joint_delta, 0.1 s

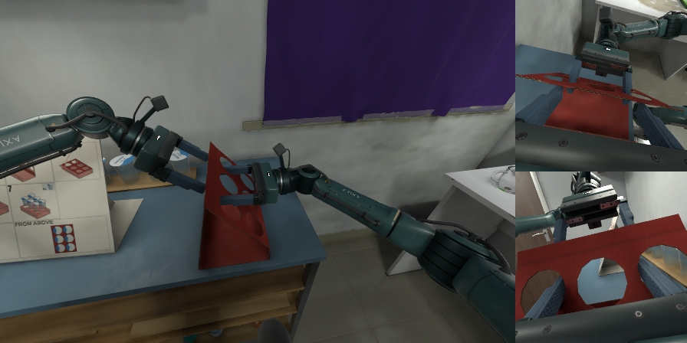R joints 60 19 -69 75 -27 52 -90, 474 109 906, -21 98 5, 98 21 0, 101. L joints 90 65 -83 108 -54 55 -43, 464 153 954, 17 -77 -61, -98 -21 0, 110. Torso joints 264. Base. Camera 116 6 1208, 81 5 -59, 7 -100 0

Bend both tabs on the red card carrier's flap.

R494496499493500503496490 L500516503499502519489500 B500500500
